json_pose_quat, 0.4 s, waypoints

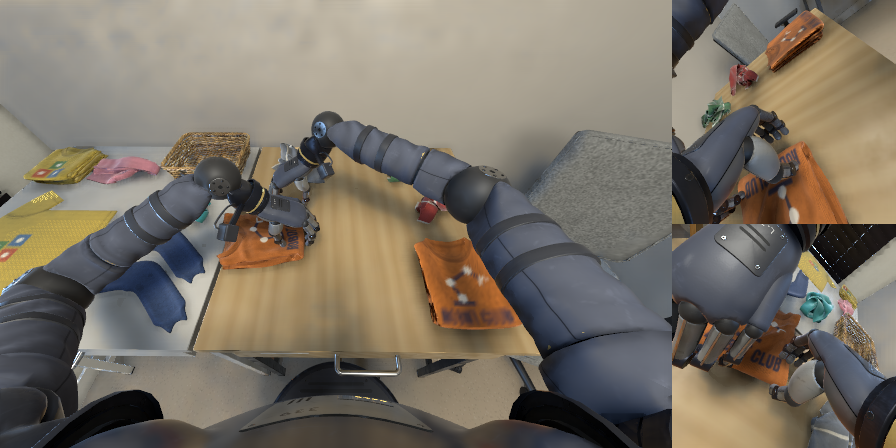R 557 117 864, 0 0 -100, -15 99 0, 43, tips 15 17 125, 21 76 126, 4 76 125, -12 77 122, -27 78 109. L 433 96 865, 0 0 -100, -15 99 0, 44, tips 15 -17 124, 21 -76 125, 4 -76 125, -12 -77 122, -28 -78 109. Base. Head 0 52. Camera 125 0 1327, 61 0 -79, 0 -100 0
{"right": {"position": [0.557, 0.117, 0.864], "rotation": [0.001, -0.073, 0.997, -0.001], "gripper": 0.043, "thumb": [0.015, 0.017, 0.125], "index": [0.021, 0.076, 0.126], "middle": [0.004, 0.076, 0.125], "ring": [-0.012, 0.077, 0.122], "little": [-0.027, 0.078, 0.109]}, "left": {"position": [0.433, 0.096, 0.865], "rotation": [0.001, 0.076, -0.997, 0.000], "gripper": 0.044, "thumb": [0.015, -0.017, 0.124], "index": [0.021, -0.076, 0.125], "middle": [0.004, -0.076, 0.125], "ring": [-0.012, -0.077, 0.122], "little": [-0.028, -0.078, 0.109]}, "base": [0.000, 0.000, 0.000], "head": [0.001, 0.909]}

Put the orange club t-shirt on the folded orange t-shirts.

{"right": {"position": [0.565, 0.124, 0.829], "rotation": [0.000, -0.077, 0.996, 0.034], "gripper": 0.044, "thumb": [0.015, 0.018, 0.125], "index": [0.021, 0.076, 0.125]}, "left": {"position": [0.442, 0.100, 0.829], "rotation": [0.003, 0.076, -0.997, -0.031], "ring": [-0.012, -0.076, 0.122]}, "head": [-0.001, 0.908]}
